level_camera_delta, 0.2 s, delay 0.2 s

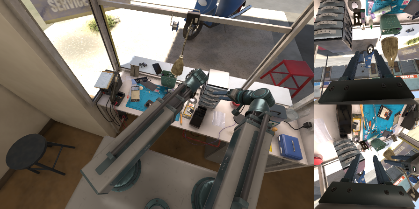R 348 622 454, -33 73 60, -78 -57 26, 40. L 232 610 595, 19 68 71, -96 -1 27, 44. Camera 948, 0 84 54, 100 0 0

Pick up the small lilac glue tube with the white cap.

R500546499502500501500 L500545499502500500500
